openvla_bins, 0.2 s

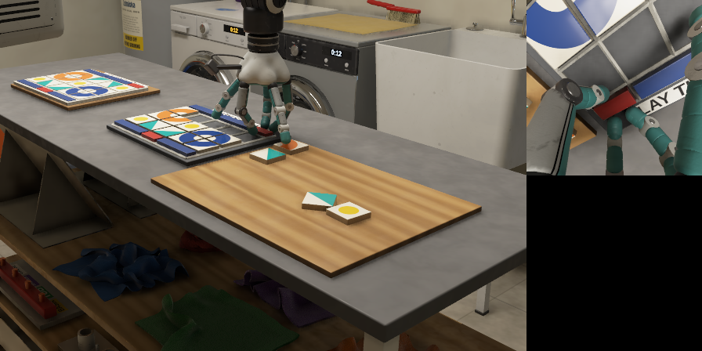R -2 -98 1388, -1 93 36, 75 -23 62, 27, tips 0 -22 147, 103 -34 137, 12 18 146, -12 17 147, -102 -33 138. Base. Camera 436, 1 -93 -36

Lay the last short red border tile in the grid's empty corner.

128 128 128 128 128 128 45 128 128 128 132 127 125 128 128 128 128 128 128 125 126 125 128 128 128
